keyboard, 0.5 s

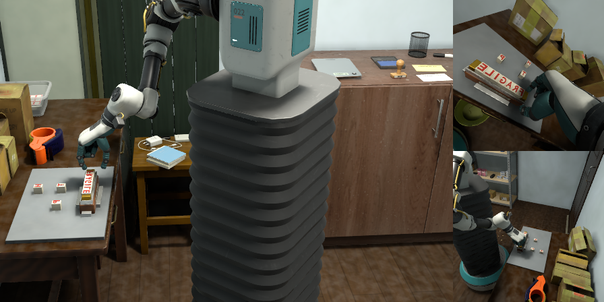R -370 878 1602, 1 100 0, -99 1 -11, 22, tips 15 22 125, 15 76 126, 6 44 74, -10 40 66, -21 39 59. Base. Camera 1712, 1 46 89, 100 -1 0

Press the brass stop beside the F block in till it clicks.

> a9 f10 x2 index 0 -2 0
